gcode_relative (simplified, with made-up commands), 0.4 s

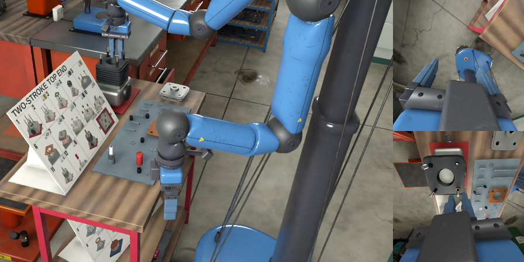R 608 -350 1024, 0 0 -100, -100 5 0, 19. L 349 346 990, 0 0 -100, 17 -99 0, 94. Base. Camera 309 1145 1775, -1 -81 -58, -100 -4 8

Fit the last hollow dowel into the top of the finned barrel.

T1 G91 G1 X-34.8 Y76.3 Z-24.2 A-0.1 B0.0 C24.3 S19.0
M100 (base) -0.3 0.1 0.0
